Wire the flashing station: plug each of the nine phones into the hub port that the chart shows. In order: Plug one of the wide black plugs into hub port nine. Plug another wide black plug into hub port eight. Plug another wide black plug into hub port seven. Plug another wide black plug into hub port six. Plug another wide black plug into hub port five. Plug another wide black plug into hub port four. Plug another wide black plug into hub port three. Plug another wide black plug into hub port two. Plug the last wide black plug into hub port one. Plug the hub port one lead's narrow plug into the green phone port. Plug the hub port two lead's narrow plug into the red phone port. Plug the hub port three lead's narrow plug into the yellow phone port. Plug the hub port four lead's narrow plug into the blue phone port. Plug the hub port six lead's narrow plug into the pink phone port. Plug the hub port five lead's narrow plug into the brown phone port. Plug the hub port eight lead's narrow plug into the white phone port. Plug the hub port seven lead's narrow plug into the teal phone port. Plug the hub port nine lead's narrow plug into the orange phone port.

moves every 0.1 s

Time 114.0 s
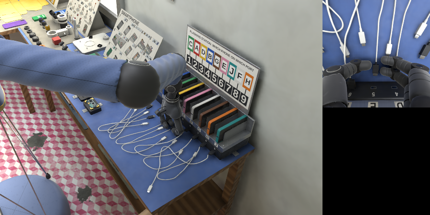C541 R513746500502600502448499585020t500477659i515520660m485521660e482610407

hold
hold
R498499499
Ri500503502
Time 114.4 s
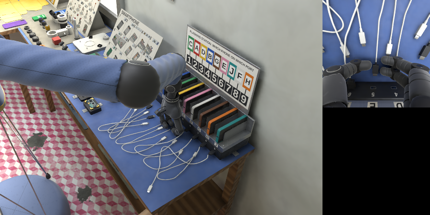C541 R513746500502600502447499585021t500477659i515521661m485521660e482610407

hold
R498500500
Ri500502501
Ri500501501
hold
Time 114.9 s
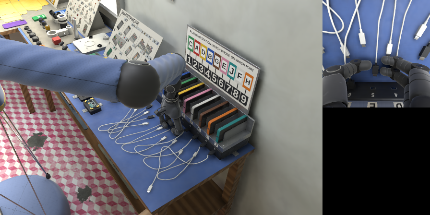C541 R512746500503600502447500585021t500477659i515521660m485521660e482610407

hold
Rt500505500i500495500m500495500
hold
Ri500494500m500495500
Rt500503500i500495500m500495500
